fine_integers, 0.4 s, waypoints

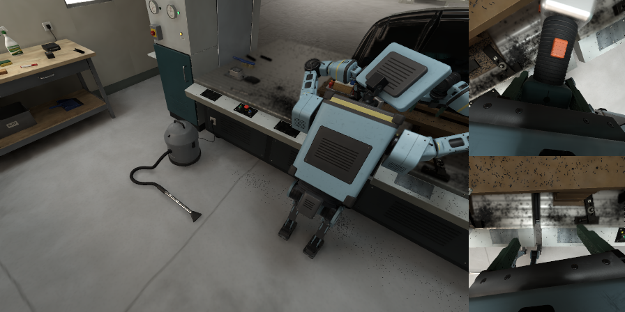R 437 -252 372, 31 0 -95, 21 -97 7, 110. L 375 44 319, 23 -19 -96, -64 -77 0, 70. Base. Camera -1038 -120 1046, 56 45 -70, 64 -77 1
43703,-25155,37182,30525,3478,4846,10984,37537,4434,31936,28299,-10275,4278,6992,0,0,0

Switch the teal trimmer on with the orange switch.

43649,-25147,37213,30515,3479,4856,10984,37463,4454,32271,28249,-10256,4419,6009,0,-666,1
